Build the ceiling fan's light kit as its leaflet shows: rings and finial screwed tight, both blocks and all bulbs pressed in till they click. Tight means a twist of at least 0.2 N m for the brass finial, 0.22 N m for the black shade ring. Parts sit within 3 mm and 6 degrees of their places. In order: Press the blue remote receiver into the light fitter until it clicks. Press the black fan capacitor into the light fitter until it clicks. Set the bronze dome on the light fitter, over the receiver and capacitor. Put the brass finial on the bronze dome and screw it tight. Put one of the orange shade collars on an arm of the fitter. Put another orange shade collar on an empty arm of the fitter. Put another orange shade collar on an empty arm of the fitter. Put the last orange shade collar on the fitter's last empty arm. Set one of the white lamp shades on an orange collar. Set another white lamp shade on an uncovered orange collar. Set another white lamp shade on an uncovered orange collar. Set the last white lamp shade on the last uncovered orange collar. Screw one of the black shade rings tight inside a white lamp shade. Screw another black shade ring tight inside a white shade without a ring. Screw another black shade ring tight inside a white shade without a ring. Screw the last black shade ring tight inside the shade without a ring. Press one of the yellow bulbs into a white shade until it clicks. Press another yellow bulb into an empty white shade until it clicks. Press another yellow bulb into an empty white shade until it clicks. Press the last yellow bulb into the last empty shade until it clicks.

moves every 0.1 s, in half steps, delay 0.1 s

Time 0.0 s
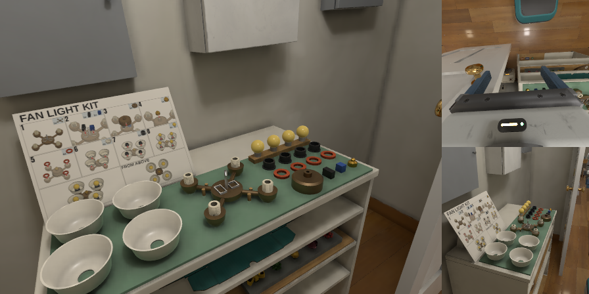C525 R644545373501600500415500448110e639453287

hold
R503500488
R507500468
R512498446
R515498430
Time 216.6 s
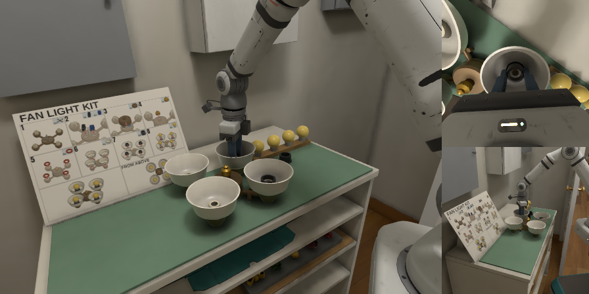C525 R506591422500600500542500591035e547472364

hold
R502500501500518500500
R502500501500530500500
R500500500500524500500
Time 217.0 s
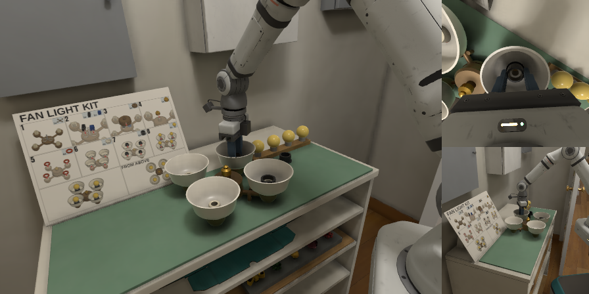C525 R506591422500600501548500588035e547472364

hold
hold
hold
hold
R500500500500504500510
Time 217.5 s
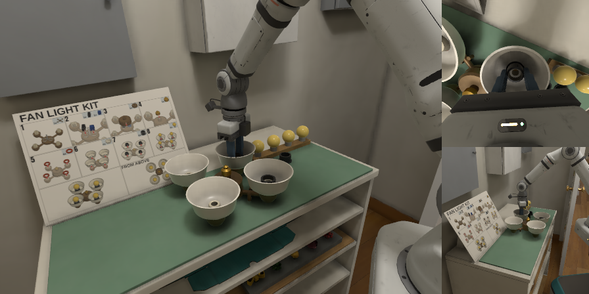C525 R506591422500600501556500583035e547472364

R500500500500502500509
hold
hold
hold
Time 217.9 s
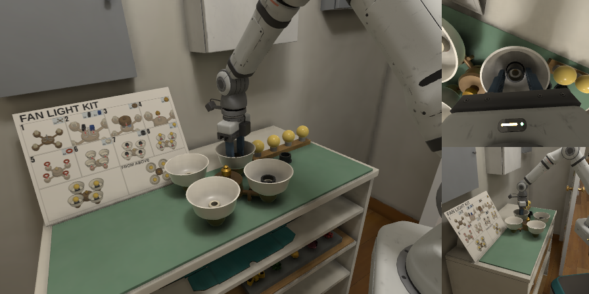C525 R506591422500600501556500583044e547472364

hold
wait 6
R500472500500500500506
R502440501500496500500
R506410501500478500500
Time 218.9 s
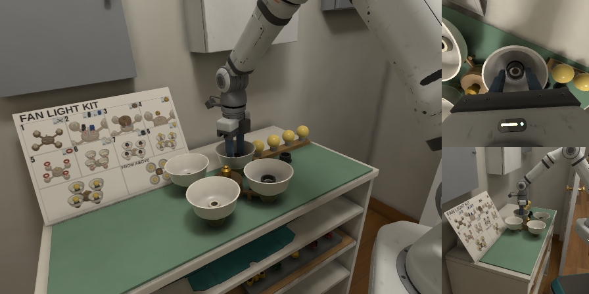C525 R506587422500600500556500583044e548471363

R513402501501454498500
R520428504501426498500
R527464507500404500500
R530494511498394499500
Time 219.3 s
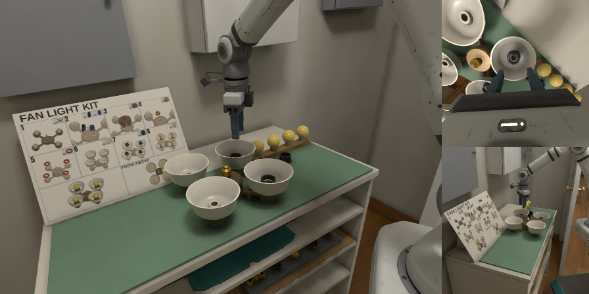C525 R510571422500600501518499598050e554465356

R531508509501390498500
R530512506501390498500
R530512506500390500500
R529514508500390500500
